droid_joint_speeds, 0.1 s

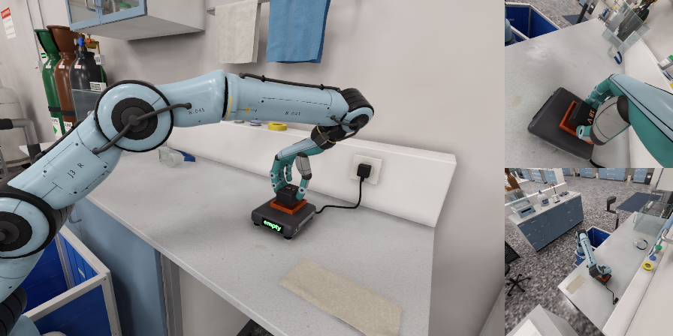R joints -56 31 9 54 31 106 -121, 549 603 91, 0 0 -100, -100 0 0, 44, tips 18 23 148, 25 85 149, 5 85 149, -15 85 145, -33 82 130. Camera 828 45 366, -56 76 -33, 80 60 5

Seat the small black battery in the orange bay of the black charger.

[0.00, -0.01, 0.02, 0.03, -0.01, -0.04, -0.02, 0.74, 0.000, 0.000, 0.000, 0.000, 0.000, 0.000, 0.000, 0.000, 0.000, 0.000, 0.000, 0.000, 0.000, 0.000, 0.000]
